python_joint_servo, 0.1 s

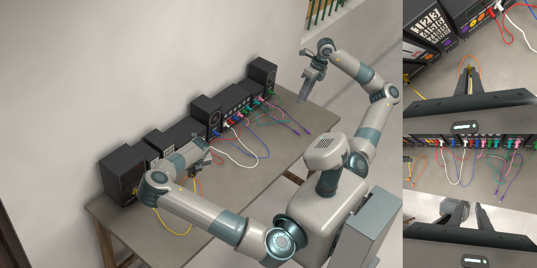R joints 127 81 -92 107 -63 108 -144, 441 -475 313, 10 25 -96, 0 -97 -25, 35. L joints 109 26 -112 110 -95 60 -122, 621 46 95, 29 -15 -95, -47 -88 0, 11. Torso joints 627. Base. Camera -278 1000 1580, 48 -54 -69, -73 -68 2
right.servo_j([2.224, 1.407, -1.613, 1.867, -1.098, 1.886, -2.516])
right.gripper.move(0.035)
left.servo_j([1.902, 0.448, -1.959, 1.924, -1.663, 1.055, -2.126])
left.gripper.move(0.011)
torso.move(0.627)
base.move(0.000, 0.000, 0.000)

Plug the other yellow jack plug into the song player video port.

right.servo_j([2.226, 1.407, -1.611, 1.868, -1.096, 1.888, -2.513])
left.servo_j([1.878, 0.252, -1.940, 1.721, -1.644, 1.109, -1.924])
left.gripper.move(0.000)
